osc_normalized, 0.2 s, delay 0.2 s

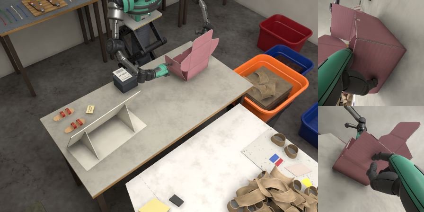R 494 -243 97, 5 54 -84, 8 84 54, 0, tips 33 78 94, 29 118 118, 5 40 64, -9 38 59, -22 37 55. L 501 97 40, 54 -22 -82, 12 98 -18, 8, tips 16 -39 124, 21 -66 124, 5 -58 127, -12 -61 121, -27 -65 109. Base. Camera 1417 -1198 1341, -47 45 -76, 69 72 1

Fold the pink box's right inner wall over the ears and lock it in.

[0.009, 0.121, 0.027, -0.076, 0.007, 0.047, 1.00, 0.000, 0.000, 0.000, 0.000, -0.006, 0.003, 0.000, 0.000, 0.000, 0.000, 0.000, 0.000, 0.000, 0.000, 0.000, 0.000, 0.000, 0.000, 0.000, 0.000, 0.000, 1.00, 0.000, 0.000, 0.000, 0.000, 0.000, 0.000, 0.000, 0.000, 0.000, 0.000, 0.000, 0.000, 0.000, 0.000, 0.000, 0.000, 0.000, 0.000]
